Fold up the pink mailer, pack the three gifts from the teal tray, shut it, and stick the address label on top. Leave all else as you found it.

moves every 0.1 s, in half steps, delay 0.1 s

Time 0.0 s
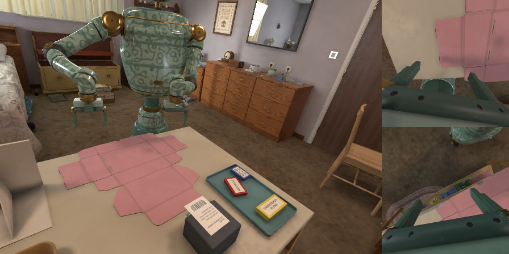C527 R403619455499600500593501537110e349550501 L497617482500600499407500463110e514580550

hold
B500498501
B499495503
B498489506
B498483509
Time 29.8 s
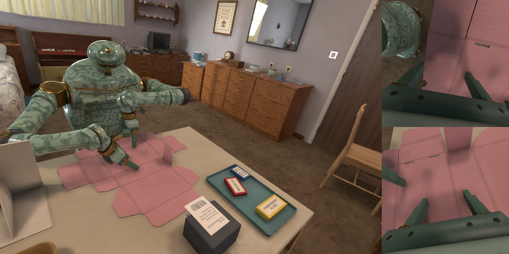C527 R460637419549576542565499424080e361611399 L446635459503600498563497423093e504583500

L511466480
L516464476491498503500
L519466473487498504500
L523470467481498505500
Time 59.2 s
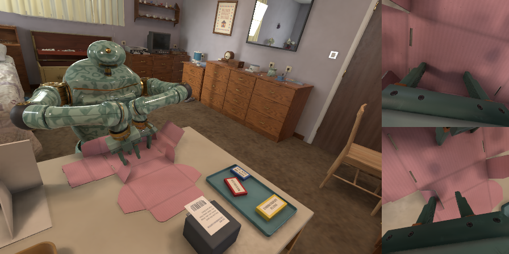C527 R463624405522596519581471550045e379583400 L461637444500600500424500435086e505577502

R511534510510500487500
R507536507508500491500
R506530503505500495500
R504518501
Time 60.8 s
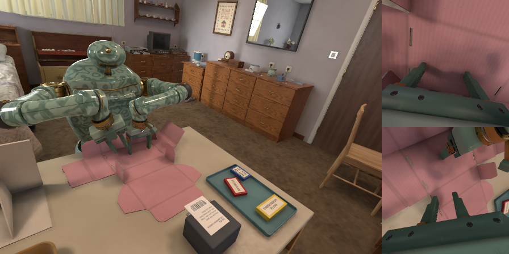C527 R450613408529593524585464538021e366583398 L461637444500600500424500435086e505577502

R406494529512554526489e434504497
R406496531514554527500
R405496533514554527491
R410498542514554529500
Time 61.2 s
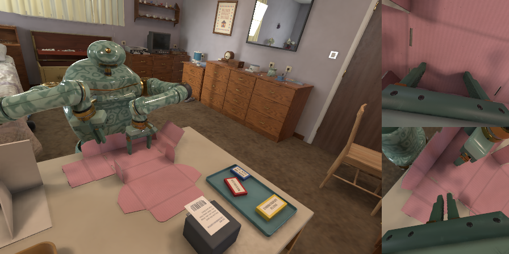C527 R429611414522595523598478497000e351583397 L461637444500600500424500435086e505577502

R415500551514554529500
R421502560514554527500
R424504567514554527500
R431516566514554527500
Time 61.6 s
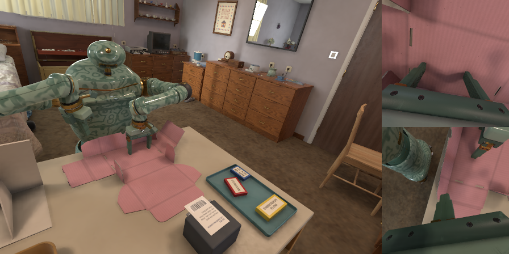C527 R412611426514596524590498457000e338584398 L461637444500600500424500435086e505577502

R438532559512552526500
R462560536511540520500
R483582518508528513500
R495574505505514507500
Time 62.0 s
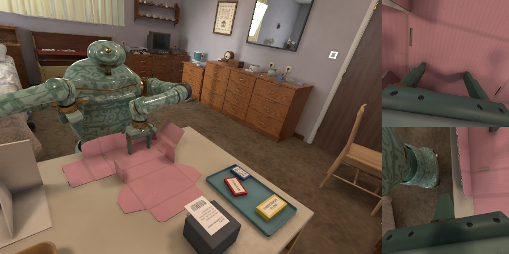C527 R401620436508596528570514430000e331588400 L461637444500600499424500435086e505577502

R500552502502504502500
R502526500
hold
hold
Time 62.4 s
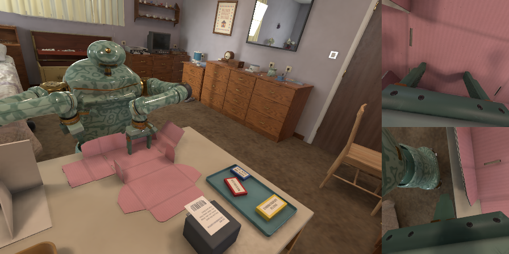C527 R401630437507596529567517428000e329593401 L461637444500600500424500435086e505577502

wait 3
R500502498
R503502496
hold
hold
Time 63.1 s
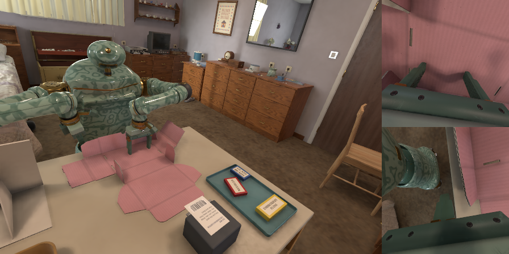C527 R401630436507596529567517428000e329593401 L461637444500600500424500435086e505577502

R500500500
R503498496
R522494479495502495500 L500516500
R543488462489502490500 L500518500
R549482459487502490500
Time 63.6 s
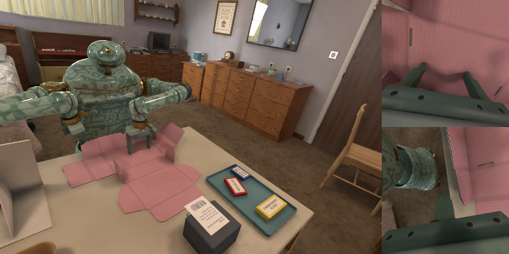C527 R404629433510596526567513427000e330593401 L461637444500600499424500435086e505577502

R546480469489504490540
R539484484489504490540
R531490499489504490540
R523496510495502493538
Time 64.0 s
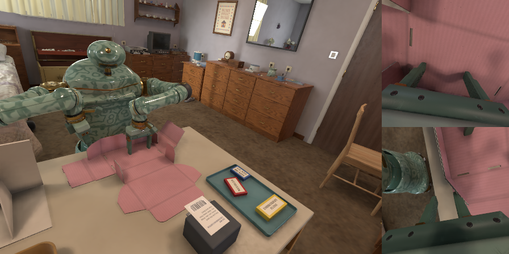C527 R413625428517597518566502425046e336592399 L461637444500600499424500435086e505577502

R516498513501500496500
R518502513
R524504516502500498495
R532510517502500498500
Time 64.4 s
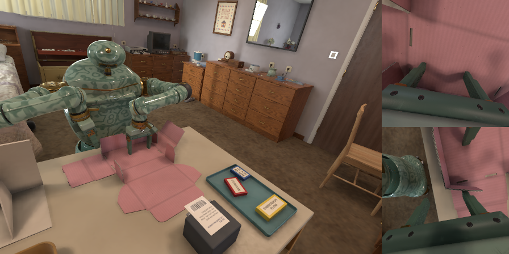C527 R417625431519597516565500424075e340592398 L461637444500600499424500435086e505577502

R539514521503500496472
R541518523505500497500
R541518525505500495469
R535518524505500495500
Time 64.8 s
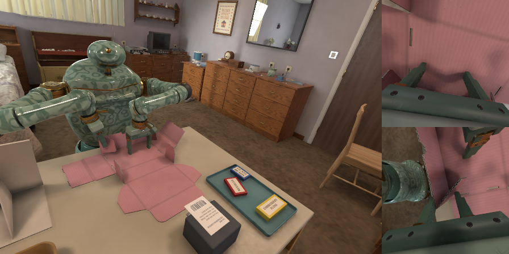C527 R425628436521596519565500424028e348594397 L461637444500600499424500435086e505577502

R527512519503500494500
R518508513503498496500
R509506508502498498496
hold
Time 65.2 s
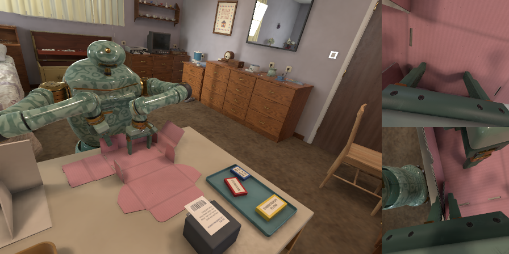C527 R430629438525595519565499424014e353596396 L461637444500600500424500435086e505577502

R501502506504498503522
R499488504
R494466497
R486432486500500500500
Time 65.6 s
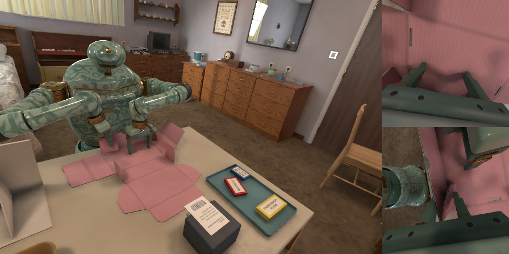C527 R430628439524595521565500424036e354596396 L461637444500600499424500435086e505577502

R484412473498496500500
R487434455494474499500
R492468438490454498507
R493484432488444500500
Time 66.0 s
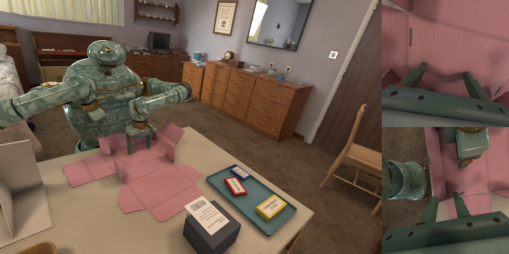C527 R427613432522595521574497433035e351587396 L461637444500600499424500435086e505577502

R491488432486440500515
R488494433484440497500
R485502433484442497515
R484518437484442499500
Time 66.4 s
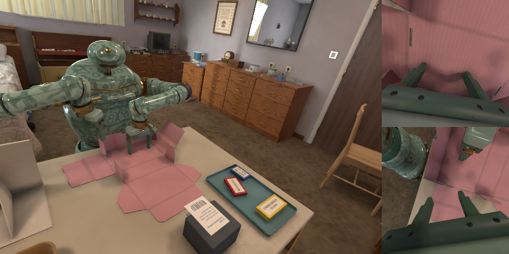C527 R424611418514597519595492471070e348582397 L461637444500600499424500435086e505577502

R485534441484442499515
R483542445484442497500
R480546446486442498503
R478548448486442500500
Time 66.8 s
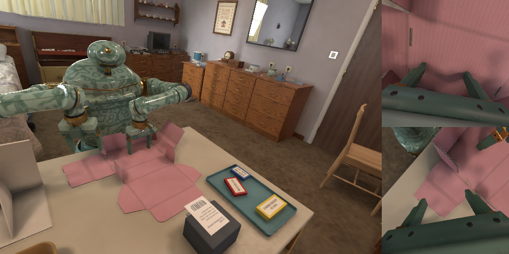C527 R420618405508599513598490515090e345580398 L461637444500600499424500435086e505577502

R476552449484442499500
R478564458484446497500
R482572471488454498500
R490562484494472499500
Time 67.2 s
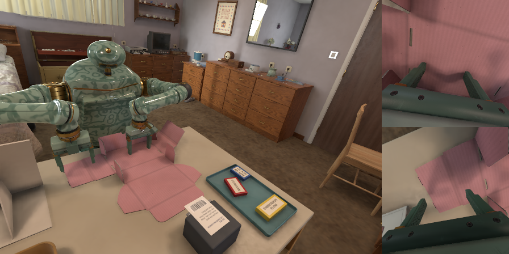C527 R415631395505600505583493555090e341583398 L461637444500600499424500435086e505577502

R499544494
R502524498
R502510500
R500510500
